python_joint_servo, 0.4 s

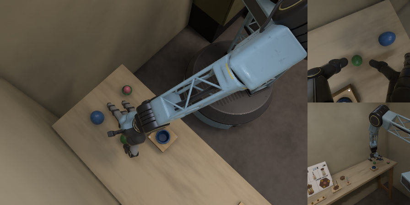R joints -45 54 -32 101 33 14 95, 791 214 910, 39 -13 -91, -15 -99 8, 58, tips 0 -42 166, 30 125 157, 0 39 168, -30 125 157. Torso joints 603. Camera 756 431 1909, -12 -28 -95, -92 40 0
arm.servo_j([-0.787, 0.941, -0.553, 1.770, 0.580, 0.239, 1.664])
arm.gripper.move(0.058)
arm.move_thumb(0.000, -0.042, 0.166)
arm.move_index(0.030, 0.125, 0.157)
arm.move_middle(0.000, 0.039, 0.168)
arm.move_ring(-0.030, 0.125, 0.157)
torso.move(0.603)

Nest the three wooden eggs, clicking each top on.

arm.servo_j([-0.757, 0.986, -0.512, 1.757, 0.595, 0.194, 1.654])
arm.gripper.move(0.046)
arm.move_thumb(0.000, -0.037, 0.159)
arm.move_middle(0.000, 0.031, 0.160)
